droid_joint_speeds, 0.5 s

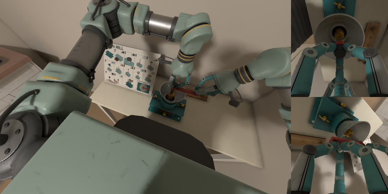R joints 60 40 -43 117 -125 114 121, 439 -112 255, 0 53 -85, 0 85 53, 6, tips 0 -12 145, 9 6 146, -8 5 146. L joints 101 15 -94 104 -114 105 86, 438 5 256, 0 1 -100, 86 50 0, 20, tips 0 18 147, 14 -8 146, -18 -10 146. Torso joints 477. Base. Camera 91 24 638, 49 20 -85, 37 -93 0

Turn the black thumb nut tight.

[0.00, 0.00, 0.00, 0.00, 0.00, 0.00, 0.00, 0.95, 0.000, 0.000, 0.000, 0.000, 0.000, 0.000, 0.000, 0.000, 0.000, 0.14, -0.02, -0.18, 0.01, 0.20, -0.23, -2.03, 0.96, 0.000, 0.000, 0.000, 0.000, 0.000, 0.000, 0.000, 0.000, 0.000, 0.000, 0.000, 0.000, 0.000]
